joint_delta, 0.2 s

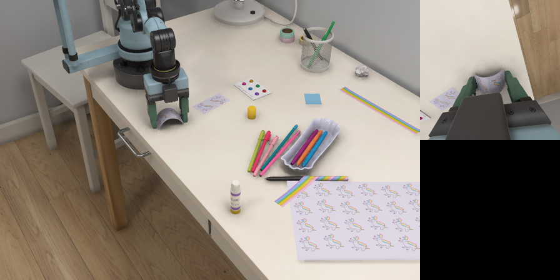R joints 12 10 157 0 90 3, 236 -50 12, 0 0 -100, -25 -97 0, 66. Camera 1207 -529 802, -67 41 -62, 54 84 -2

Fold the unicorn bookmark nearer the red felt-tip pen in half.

R500500500500500500490
